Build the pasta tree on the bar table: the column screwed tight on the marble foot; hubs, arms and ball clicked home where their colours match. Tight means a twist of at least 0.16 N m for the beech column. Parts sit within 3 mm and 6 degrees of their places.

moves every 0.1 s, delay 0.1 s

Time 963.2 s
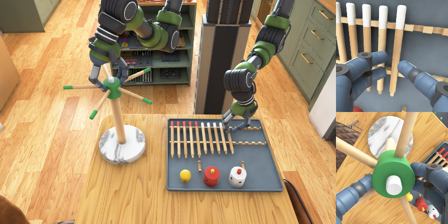C544 R456624411502600502573498568042t500471644i512530646m488529646e496623482 L563687421477597500597523498013t500516645i512486646m488486647e606631493

R500496501
R500494501
R501494502
hold
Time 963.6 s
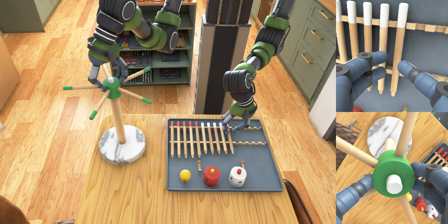C544 R456624410503600503573496568042t500471644i512531646m488529646e496622481 L563688420478597500597522499013t500516645i512486646m488486647e606632493

hold
R501497502t500523493i500480495m500481495 L507499500498496505500
R501498502t500508498i500493499m500493499 L514498498496490510500
Rt500499500i500501500m500501500 L526495496493479519500
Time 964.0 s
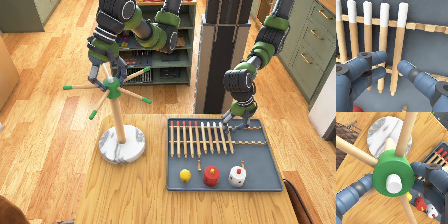C544 R456624410502600503573496568043t500471644i512531646m488530646e496622481 L563687420475597499597525500013t500516645i512486646m488486647e606632494

R501497502t500498500i500502500m500502500 L536490495491470526500
R501494501t500497500i500503500m500503500 L544484497492461531500
R501491501t500497500i500504500m500503500 L548479499494456533500
R501487501t500490501i500508500m500509500 L550476502499453532500
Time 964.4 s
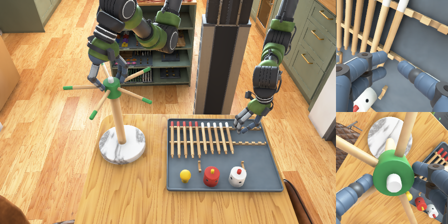C544 R456622411502600503573497568049t500467644i512534646m488533647e496622481 L574684418453585478581552528013t500516645i512486646m488486647e618638502

R502484500i500506500 L550474503503451531500
R509481496501499499500t500494501i500504500m500506500 L551473504507451531500
R518483490 L551472505509450530500
R533495481503497498500t500499500 L552471506511451531500
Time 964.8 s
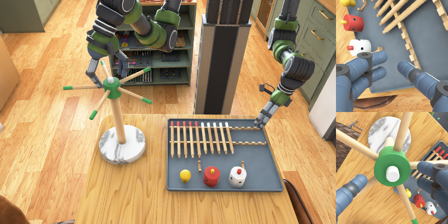C544 R457617410503600503573496569065t500459645i512540647m488541647e495620479 L590675417446568451531571563013t500516645i512486646m488486647e629643516

R547509473504496498500 L552470507511451531500
R558523469506496497500 L552469508512452532500
R564531468506496498500 L552469509513453533500
R565537470506496498500 L552469509514455535500
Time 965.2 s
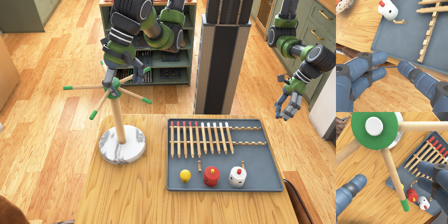C544 R472621401505600508570491571066t500458645i512540647m488541647e501617474 L607665419457558431468561572013t500516645i512486646m488486647e632644527

R566541471506496499500 L552469509514456536500
R565542473505496500500 L550469509514459536500
R566543475505497501500 L547470509514462535500
R566543477503497502500 L538475507511470529500
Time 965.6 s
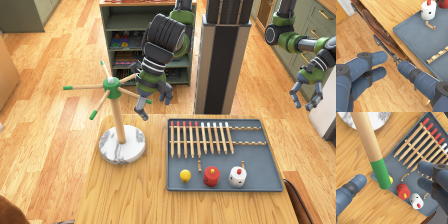C544 R494634391505599516566485573066t500458645i512540647m488541647e511617471 L625655421471556423418526550013t500516645i512486646m488486647e632645534

R567543479501497503500 L528481506508479522500
R567543480499496503500 L516489504504488513500
R568543481498496503500 L507494503502494506500
R568542482496495502500
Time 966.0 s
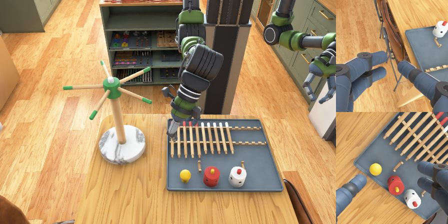C544 R516649383501598518564485575066t500458645i512540647m488541647e522616469 L634649423476557422405501530013t500516645i512486646m488486647e631645536

R568542482495494502500
R567542483492493502500
R567541484491492501500
R566540486490492499500
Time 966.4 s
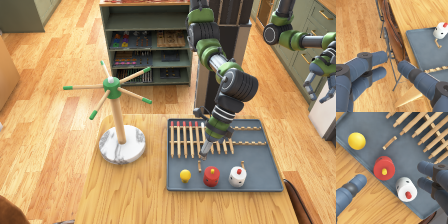C544 R538663376497599513559491580066t500458645i512540647m488541647e533614468 L634648423476557422404500529013t500516645i512486646m488486647e631645536

R562537487490492498500
R550529490491494497500
R536521494493495497500
R520511498
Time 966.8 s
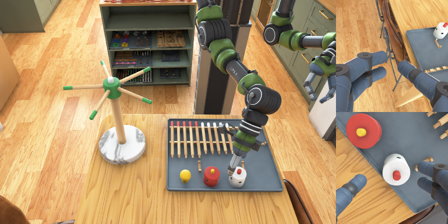C544 R558675372498600503552498585066t500458645i512540647m488541647e542612468 L634648423476557422404500529013t500516645i512486646m488486647e631645536

L499499501
hold
R499499501499500499500
hold
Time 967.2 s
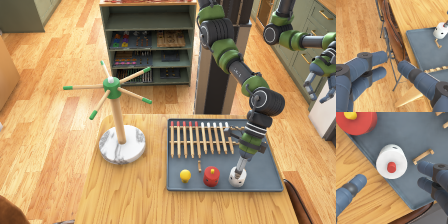C544 R561677371499600501551500586066t500458645i512540647m488541647e544611468 L634648423476557422404500529013t500516645i512486646m488486647e631645536

hold
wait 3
R498499502 L498499501
R497499502
hold
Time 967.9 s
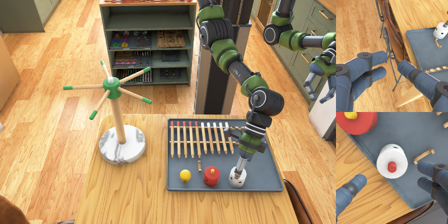C544 R561677371500600500551500586066t500458645i512540647m488541647e544612468 L634648423476557422404500529013t500516645i512486646m488486647e631645536

hold
R499499501
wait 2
R500505502
R500511502
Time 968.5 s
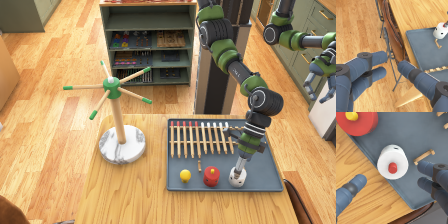C544 R561677371500600500551500586066t500458645i512540647m488541647e544612468 L634648423476557422404500529013t500516645i512486646m488486647e631645536

R500520502
R499524502
R499524502
R499519502t500504500i500496500m500496500
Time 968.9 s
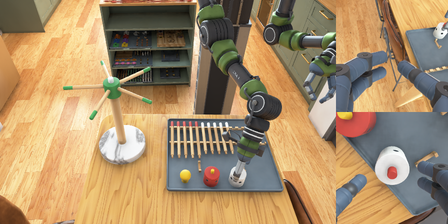C544 R561683371500600500551500586066t500458645i512540647m488541647e544610467 L634648423476557422404500529013t500516645i512486646m488486647e631645536

R499512502t500505500i500495500m500495500
R499506501t500505500i500495500m500495500
R499502501t500505500i500495500m500495500
Rt500505500i500495500m500495500 L498500501499501499500
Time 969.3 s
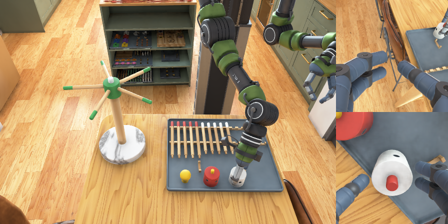C544 R561688371500600500551500586058t500462645i512536647m488537647e544608466 L634648423476557422404500529013t500516645i512486646m488486647e631645536

Rt500505500i500495500m500495500 L493504500498504495500
Rt500505500i500495500m500495500 L486509499496509490500
Rt500505500i500495500m500495500 L473517496492518481500
Rt500499500i500499500m500495500 L463523495488527472500
